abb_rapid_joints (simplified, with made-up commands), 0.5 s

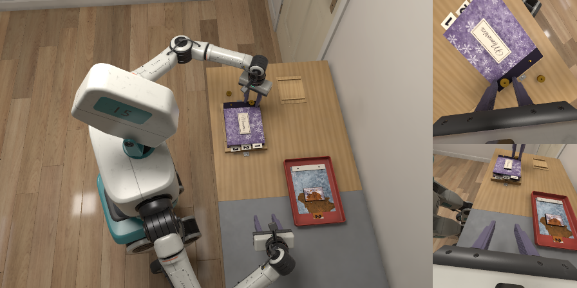R joints 1 62 14 112 -77 88 -52, 397 -301 908, 19 64 -74, 96 -29 0, 54. L joints 88 29 -88 68 -92 90 -101, 575 199 863, 0 0 -100, -64 77 0, 42. Torso joints 309. Base. Camera 108 -504 2193, 17 39 -91, 93 -37 1
T_ROB_R: MoveAbsJ [0.7,62.2,13.8,112.1,-77.1,87.9,-52.3], v10, fine, tool0;
T_ROB_R: g_MoveTo 53.9;
T_ROB_L: MoveAbsJ [87.6,29.0,-88.0,68.4,-92.2,90.0,-100.8], v10, fine, tool0;
T_ROB_L: g_MoveTo 42.2;
Set_torso [309.1];
Set_base [0.0,0.0,0.0];

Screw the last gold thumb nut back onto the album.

T_ROB_R: MoveAbsJ [0.9,62.4,13.7,112.1,-77.0,88.0,-52.1], v10, fine, tool0;
T_ROB_L: MoveAbsJ [90.8,32.8,-89.2,72.2,-89.6,91.3,-90.4], v40, fine, tool0;
T_ROB_L: g_MoveTo 48.2;
Set_torso [307.5];
